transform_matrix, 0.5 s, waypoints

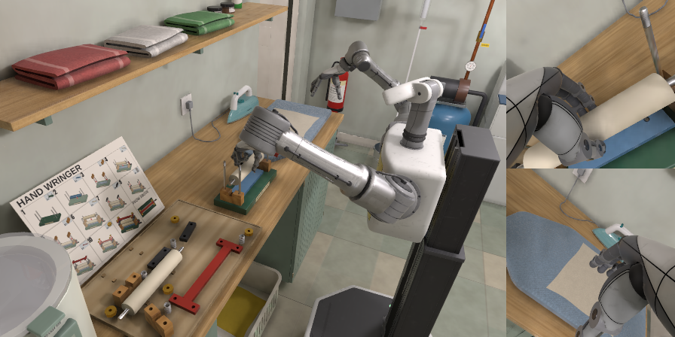R 412 -534 1105, 0 0 -100, 100 0 0, 104, tips 9 -10 133, 25 112 135, 7 113 135, -11 113 131. L 596 -22 975, 0 -2 -100, -100 7 0, 38, tips 14 -23 134, 26 -77 135, 7 -78 135, -11 -46 60. Base. Camera 164 1111 1747, 28 -79 -54, -93 -35 3
right matrix: 0.000 1.000 -0.003 0.412 1.000 0.000 0.002 -0.534 0.002 -0.003 -1.000 1.105; gripper: 0.104; thumb: 0.009 -0.010 0.133; index: 0.025 0.112 0.135; middle: 0.007 0.113 0.135; ring: -0.011 0.113 0.131
left matrix: -0.070 -0.998 0.003 0.596 -0.997 0.070 -0.016 -0.022 0.016 -0.004 -1.000 0.975; gripper: 0.038; thumb: 0.014 -0.023 0.134; index: 0.026 -0.077 0.135; middle: 0.007 -0.078 0.135; ring: -0.011 -0.046 0.060
base: 0.000 0.000 0.000

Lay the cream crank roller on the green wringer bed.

right matrix: 0.000 1.000 -0.001 0.412 1.000 0.000 0.000 -0.534 0.000 -0.001 -1.000 1.106
left matrix: -0.061 -0.998 -0.002 0.595 -0.997 0.061 -0.050 -0.022 0.050 -0.001 -0.999 0.966; gripper: 0.023; thumb: 0.016 -0.052 0.126; index: 0.024 -0.063 0.132; middle: 0.006 -0.064 0.131
